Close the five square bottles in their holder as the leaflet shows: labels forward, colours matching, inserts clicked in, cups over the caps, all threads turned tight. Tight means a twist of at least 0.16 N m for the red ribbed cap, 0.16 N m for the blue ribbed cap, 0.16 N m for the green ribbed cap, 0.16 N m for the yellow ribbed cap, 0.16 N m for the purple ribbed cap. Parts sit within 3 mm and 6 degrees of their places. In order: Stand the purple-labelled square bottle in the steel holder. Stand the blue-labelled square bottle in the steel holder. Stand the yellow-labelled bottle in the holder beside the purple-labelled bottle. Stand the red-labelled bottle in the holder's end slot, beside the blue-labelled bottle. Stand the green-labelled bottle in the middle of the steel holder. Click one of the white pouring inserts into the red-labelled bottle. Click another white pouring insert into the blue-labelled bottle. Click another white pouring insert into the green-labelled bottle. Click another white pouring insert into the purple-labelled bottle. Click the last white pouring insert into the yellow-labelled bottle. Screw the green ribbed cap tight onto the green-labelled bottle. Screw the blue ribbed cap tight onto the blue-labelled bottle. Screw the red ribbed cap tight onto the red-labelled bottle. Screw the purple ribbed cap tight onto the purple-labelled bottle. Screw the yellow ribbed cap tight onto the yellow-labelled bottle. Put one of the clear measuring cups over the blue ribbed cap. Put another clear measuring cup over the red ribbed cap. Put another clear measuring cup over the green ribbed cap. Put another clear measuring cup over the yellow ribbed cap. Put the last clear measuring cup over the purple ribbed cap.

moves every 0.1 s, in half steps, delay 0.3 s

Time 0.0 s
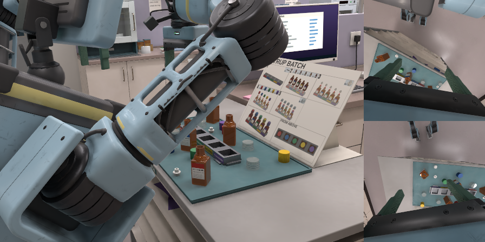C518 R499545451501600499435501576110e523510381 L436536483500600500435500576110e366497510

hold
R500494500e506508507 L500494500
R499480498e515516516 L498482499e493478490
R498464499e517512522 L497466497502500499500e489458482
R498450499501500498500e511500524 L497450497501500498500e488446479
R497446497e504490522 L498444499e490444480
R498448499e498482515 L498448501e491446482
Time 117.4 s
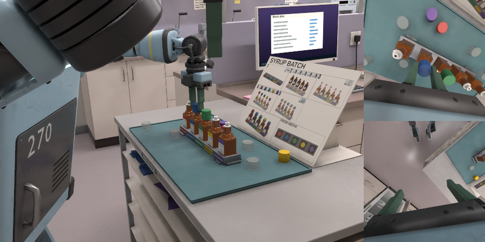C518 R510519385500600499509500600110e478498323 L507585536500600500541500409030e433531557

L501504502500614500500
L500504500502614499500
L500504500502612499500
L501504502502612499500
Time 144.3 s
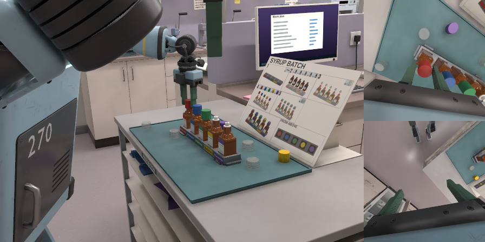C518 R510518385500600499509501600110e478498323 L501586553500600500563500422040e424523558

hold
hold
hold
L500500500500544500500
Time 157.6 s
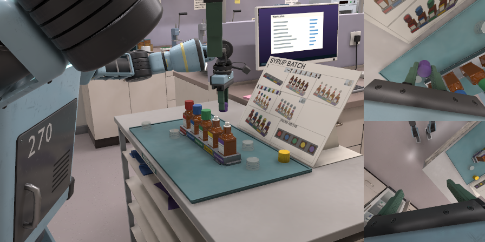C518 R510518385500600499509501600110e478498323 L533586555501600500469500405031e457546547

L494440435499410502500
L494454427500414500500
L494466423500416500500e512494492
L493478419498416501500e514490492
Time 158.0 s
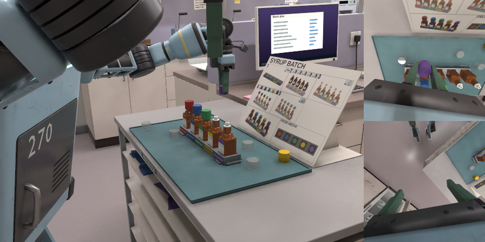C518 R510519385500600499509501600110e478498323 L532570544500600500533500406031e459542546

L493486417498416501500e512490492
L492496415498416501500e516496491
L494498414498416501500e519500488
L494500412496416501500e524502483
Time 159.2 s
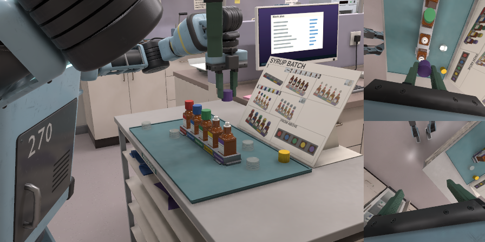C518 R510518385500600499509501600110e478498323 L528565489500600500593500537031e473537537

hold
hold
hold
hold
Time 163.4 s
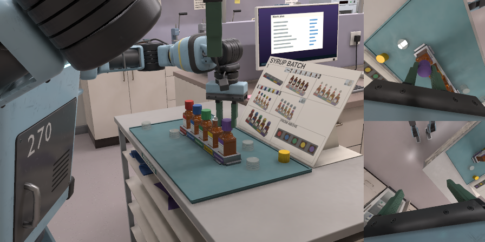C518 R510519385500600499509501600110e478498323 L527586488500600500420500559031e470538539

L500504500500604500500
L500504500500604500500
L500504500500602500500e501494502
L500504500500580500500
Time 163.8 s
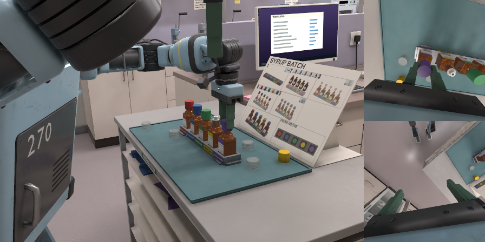C518 R510519385500600499509500600110e478498323 L527586488500600500484500599031e470539539

L500504500500554500510
L502504499500530500500
hold
L500498500
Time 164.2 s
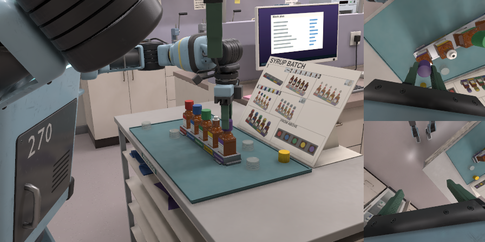C518 R510518385500600499509500600110e478498323 L527586488500600500541500591035e470538540

L498498501500492500500
L500500500500456500500
L500500500500418500500
L500500500500402500500
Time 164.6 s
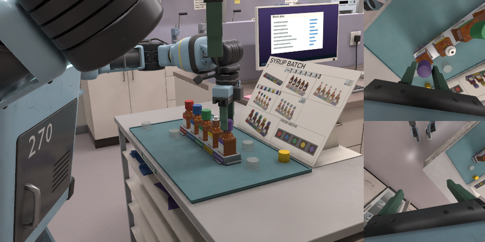C518 R510518385500600499509501600110e478498323 L527586488500600500544500590041e470538539

L500500500500398500500
L500500500500396500500e498498501
L500500500498396501500
L500500500498396501500
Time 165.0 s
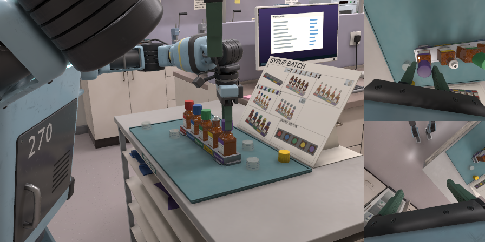C518 R510518385500600499509501600110e478498323 L527586488500600500479500598041e470539539

L500504500500396500500
L502500499500396500500
L500500500500398500500
L500500500500398500500e501496502
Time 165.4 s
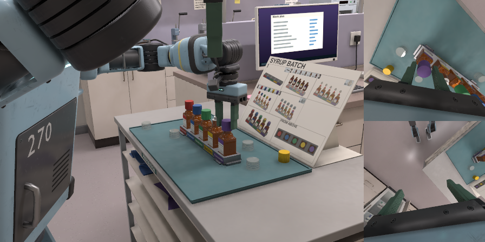C518 R510519385500600499509501600110e478498323 L527586488500600500416500555041e470539539

L500500500498396501500
L500500500498396501500
L500498500500396500500
L500500500500396500500
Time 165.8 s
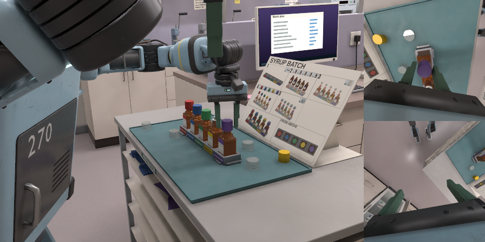C518 R510519385500600499509501600110e478498323 L527586488500600500402500482041e470539539

L500502500500396500500
L500502500500398500500
L500500500498402501500e500496500
L500500500498422501500
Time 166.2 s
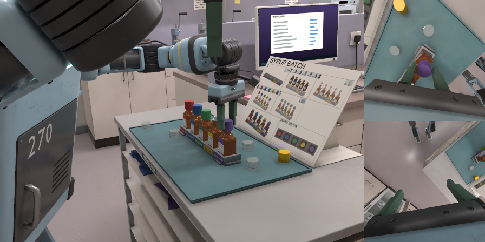C518 R510518385500600499509501600110e478498323 L527586488500600500443500418041e470540539

L500500500500446500500
L500502500501472502500
L500500500
hold
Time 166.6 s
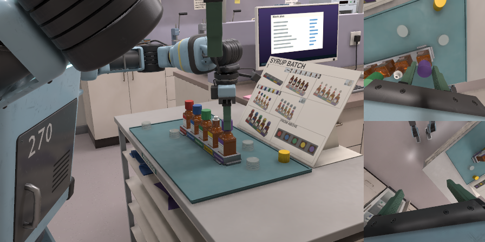C518 R510519385500600499509501600110e478498323 L527586488500600500497500400041e470540539

L500500500500500500479
hold
L500500500
hold
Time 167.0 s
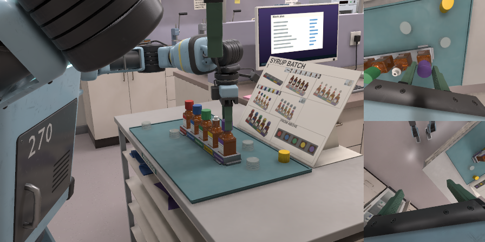C518 R510519385500600499509501600110e478498323 L527586488500600500501500400035e470540539

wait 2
L500500500500544500500
L500500500499586498500
L500500500499602498500
L500500500500602500500
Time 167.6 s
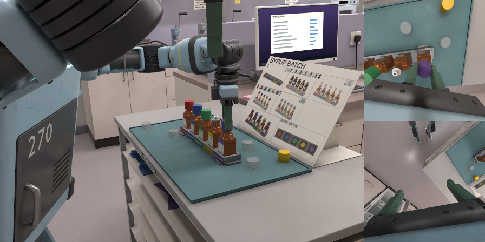C518 R510519385500600499509501600110e478498323 L527586488500600500498500400031e470540539

L500500500500604500500
L500500500500604500500
L500500500499604498500e499492502
L500500500499604498500
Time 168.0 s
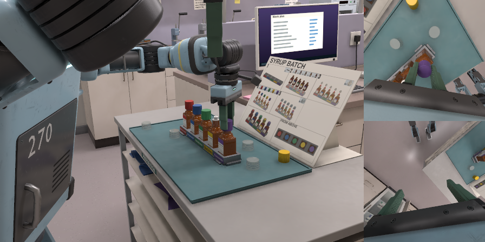C518 R510519385500600499509501600110e478498323 L527586488500600500430500429031e470540539

L500500500500604500500
L500500500500604500500
L500500500500604500500
L500500500499602498500
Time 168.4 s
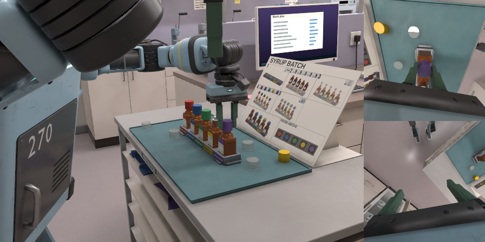C518 R510519385500600499509501600110e478498323 L527587488500600500400500498031e470539539

L500500500499602498500
L500500500500604500500e500492500
L502500499502604499500
L502500499500604500500
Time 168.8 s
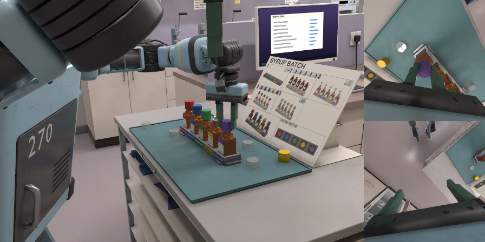C518 R510518385500600499509501600110e478498323 L527587488500600500426500568031e470539540

L500500500499604498500
L500500500499600498500
L500500500499578498500
L500500500500554500510
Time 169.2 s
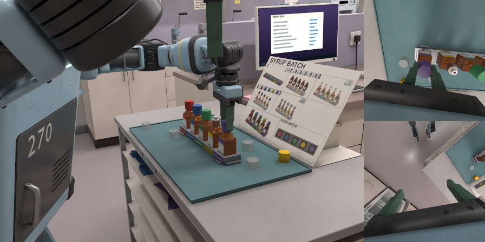C518 R510519385500600499509501600110e478498323 L527587488499600500494500600031e470538539

L500500500500528500500
hold
L500500500
L500500500500492500500
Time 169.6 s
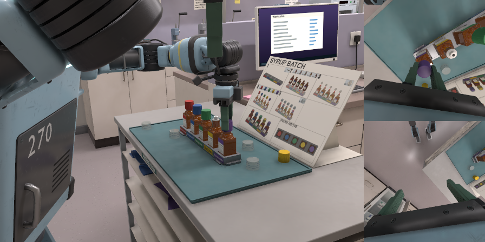C518 R510519385500600499509501600110e478498323 L527587488500600500545500590040e470539539

L500500500500458500500
L500500500500420500500
L500500500500400500500e500496500
L500500500500396500500
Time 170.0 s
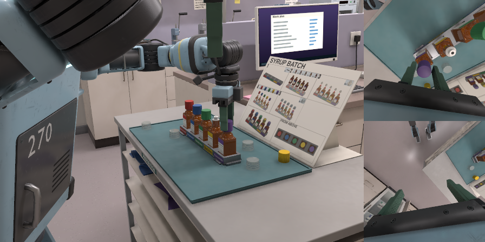C518 R510519385500600499509501600110e478498323 L527587488500600500540500591041e470539540

L500500500500396500500
L500502500498396501500
L500500500498396501500
L500498500500398500500
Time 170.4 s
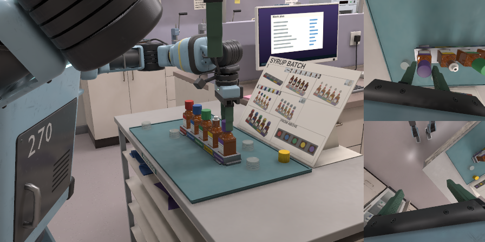C518 R510518385500600499509501600110e478498323 L527587488500600500469500595041e470539539

L500500500500398500500e502496499
L499500498500396500500
L500500500498396501500
L500500500498396501500
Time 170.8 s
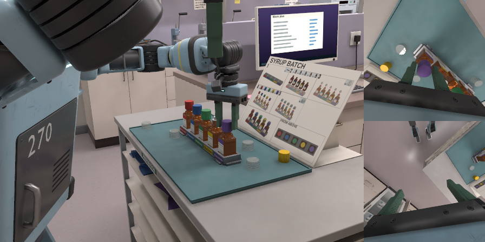C518 R510519385500600499509501600110e478498323 L527587488500600500412500547041e470539539

L500500500500396500500
L500500500501398502500
L500500500500398500500
L500500500500396500500e498496501
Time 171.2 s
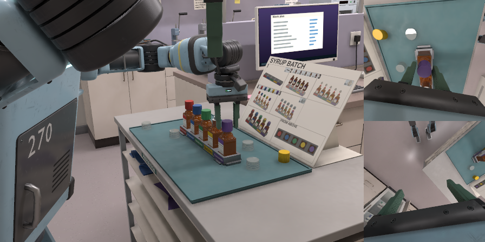C518 R510518385500600499509501600110e478498323 L527587488500600500404500472041e470540539

L500500500500396500500
R500500500 L500498500498400501500
L500502500498422501500
L500500500500446500500
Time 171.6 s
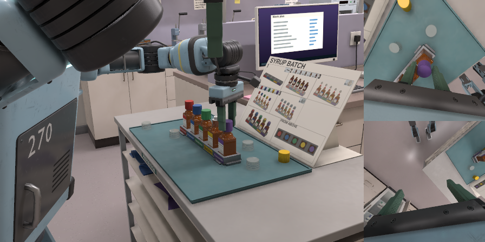C518 R510518385500600499509501600110e478497323 L527587488500600500450500413041e470539539

L500500500500472500500
hold
hold
L500500500500500500480
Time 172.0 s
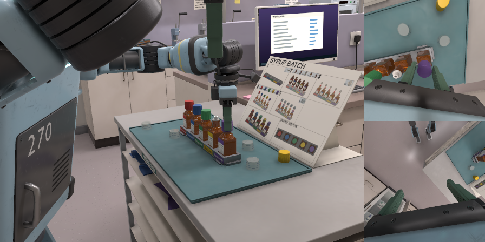C518 R510519385500600499509501600110e478498323 L527587488500600500500500400041e470540539

hold
hold
hold
L500500500500508500500
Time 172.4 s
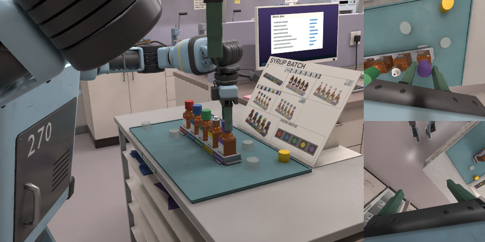C518 R510519385500600499509501600110e478498323 L527587488500600499501499400032e470540539

L500500500502544499500
L500500500502582499500
L500502500500600500500
L500502500500602500500
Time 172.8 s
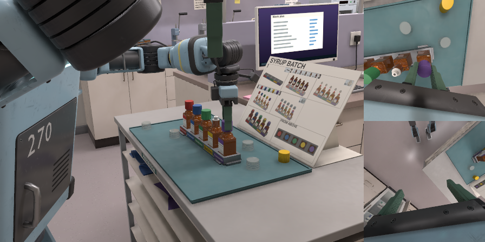C518 R510519385500600499509501600110e478498323 L527587488500600500495500400031e470540539

L500502500500604500500e501492502
L500502500501604498500
L500502500501604498500
L501502502499604498500
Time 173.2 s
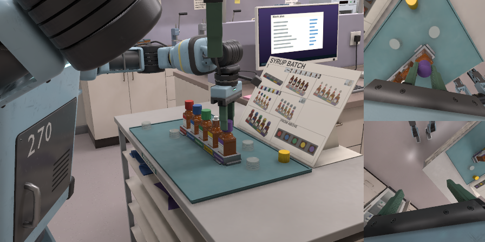C518 R510519385500600499509501600110e478498323 L527587488500600500430499429031e470540539

L502502501500602500500
L502502499500602500500
L500502500501604498500
L500500500499604498500
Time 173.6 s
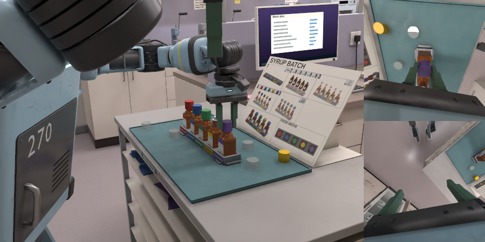C518 R510519385500600499509500600110e478498323 L527587488500600499400500498031e470539539

L502502499499604498500
L502502499499604498500e499492502
L502502499499604498500
L502502499499604498500
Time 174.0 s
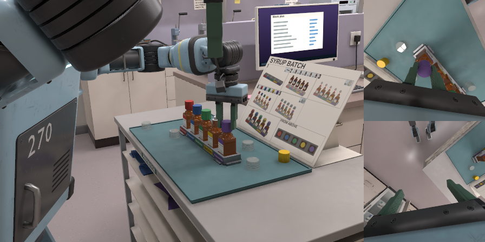C518 R510519385500600499509501600110e478498323 L527587488499600500426499568031e470539539

L502502499499604498500
L500500500499600498500
L500500500499578498500
L502500499498554499500
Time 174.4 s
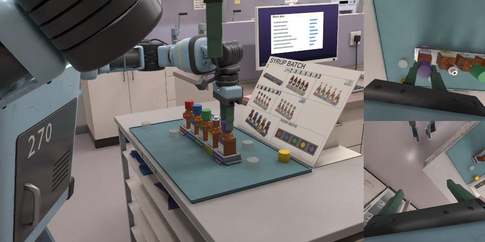C518 R510519385500600499509501600110e478498323 L527587488499600500495500600031e470538539

L502500499498530501500
L500500500500514500500
hold
hold
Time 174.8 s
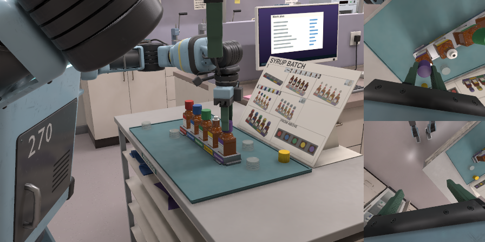C518 R510519385500600499509501600110e478498323 L527587488500600500543500590031e470539539

L498500501500504500515
hold
hold
L500500500
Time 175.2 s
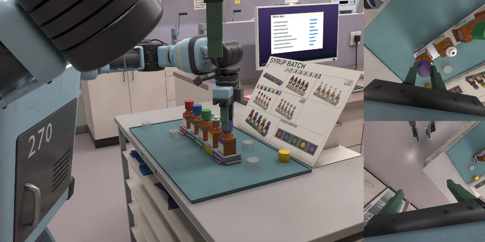C518 R510519385500600499509501600110e478498323 L527587488500600500544500590031e470539540

L502492499500500500504
L502478499
L512456499500492500500
L532436495500480500500
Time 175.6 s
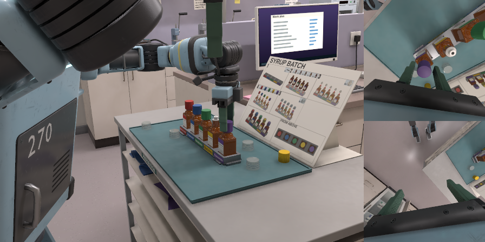C518 R510519385500600499509501600110e478498323 L527587488500600500546500589050e470538540

L561438489500460500500e545472460
L593464484500438500500
L612490483500424500500
L615508482500418500500
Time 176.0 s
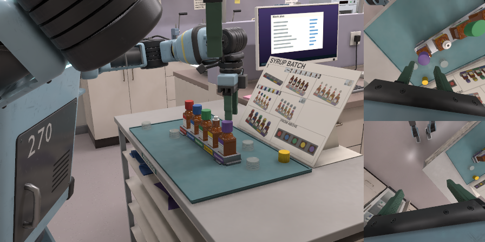C518 R510518385500600499509501600110e478498323 L534575487500600500531500595050e475534535

L608526484500418500500
L594554486502418499500
L572580490502428499500
L544596494501446498500
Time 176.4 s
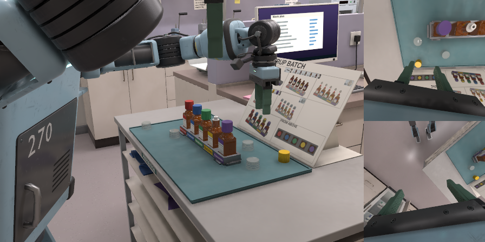C518 R510519385500600499509501600110e478498323 L558576483499600499473501596050e489533517

L522588498501466498500
L509566502501484498500
L502536501
L500516500
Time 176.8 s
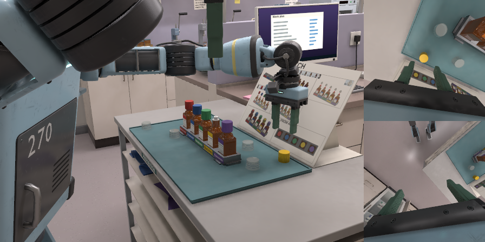C518 R510519385500600499509501600110e478498323 L569593481499600500437499577050e495540504

hold
hold
hold
hold
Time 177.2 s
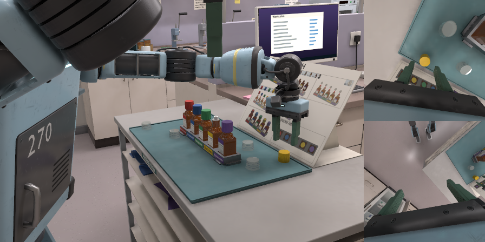C518 R510519385500600499509501600110e478498323 L569598481500600500435500576050e495542504

L500514500
L500532500
L500548500
L500550500
L498540501
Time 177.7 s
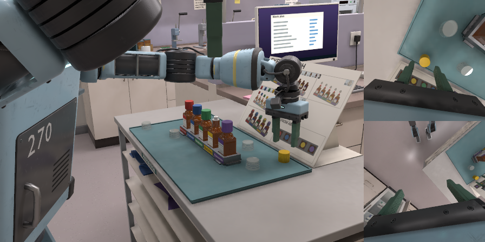C518 R510519385500600499509501600110e478498323 L569602482500600500435500576050e495543503

L500524500
L500512500
hold
hold
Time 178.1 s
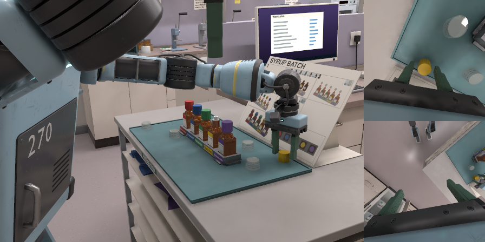C518 R510519385500600499509501600110e478498323 L569610482500600500435500576050e495547502

L500498500500500500470
hold
hold
hold
hold
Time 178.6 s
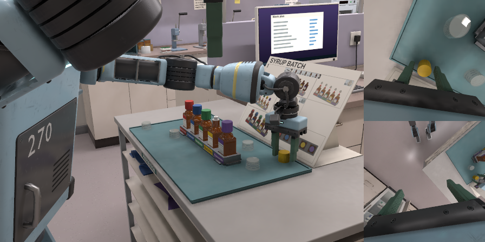C518 R510519385500600499509501600110e478498323 L569610482500600500435500576040e495547502

hold
L500484500
L500464500500496500500
L498436501500472500500
L494420502498442501500
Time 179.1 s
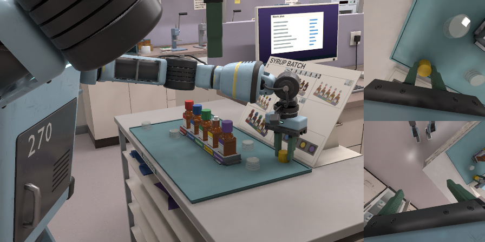C518 R510519385500600499509501600110e478498323 L569610482500600500435500576031e495547502

L494420502498422501500
L493436504500410500500
L493448504500406500500
L491450505498404501500
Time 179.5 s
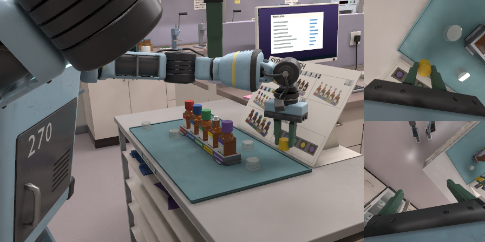C518 R510519385500600499509500600110e478498323 L568596482500600500416500555031e494540506

L487452506498404501500
L485452506500404500500
L483456507501404502500
L480458510499404502500
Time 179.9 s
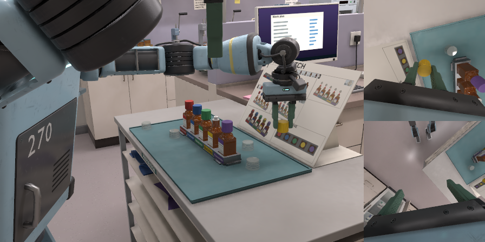C518 R510519385500600499509500600110e478498323 L566584483500600500401500488031e493536509

L476458511498404501500
L473460514500404500500
L469464515500404500500
L467470516498404501500
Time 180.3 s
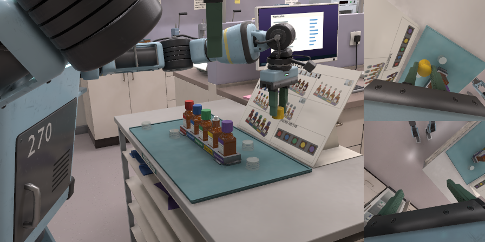C518 R510519385500600500509500600110e478498323 L562574485500600500433500426031e491534514

L463476517499404502500e478484538
L459480518499404502500e474484541
L458484520500404500500e470484542
L456490521500404500500e467486543
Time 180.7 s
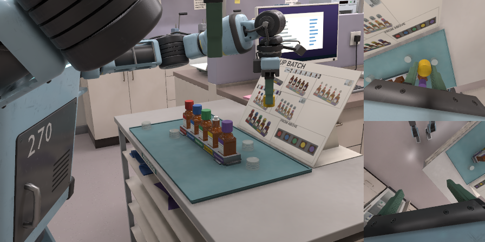C518 R510519385500600500509500600110e478498323 L555567488501600500498500400031e487532521

L454494521499404502500e466492541
L454500521499406502500
L456498521498404501500
L456500521498404501500
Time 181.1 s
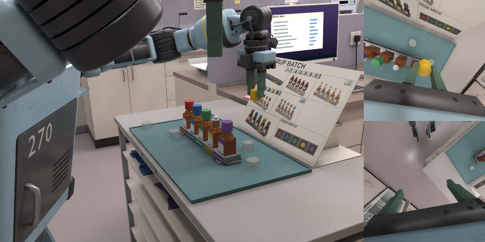C518 R510519385500600500509500600110e478498323 L546564492501600500564500423031e480529530

L454500521499404502500
L451500524499406502500
L438500530501412502500
L430502532501422502500
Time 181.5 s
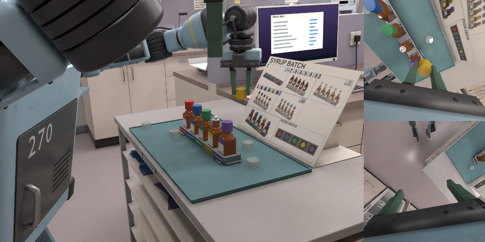C518 R510519385500600500509500600110e478498323 L536564497500600500599499483031e472530538

L445510526500450500500
L467516516498478501500
L487514506
hold
